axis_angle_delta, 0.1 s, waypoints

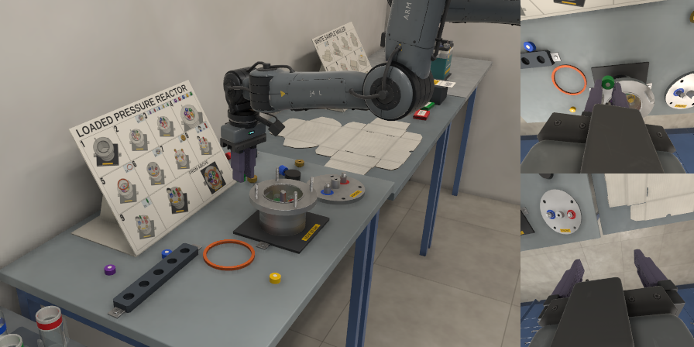R 200 -270 1100, 0 0 -100, 0 -100 0, 94. L 411 168 953, 0 0 -100, -30 -95 0, 21. Base. Camera -163 1183 1510, 42 -80 -43, -88 -47 1

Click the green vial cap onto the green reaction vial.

right position: 0.0 0.0 0.0; rotation: -0.39 -0.91 -0.13 0.1
left position: -4.3 -2.8 1.4; rotation: -0.02 0.08 -1.00 4.9; gripper: 1.6
base: 0.0 0.0 0.0
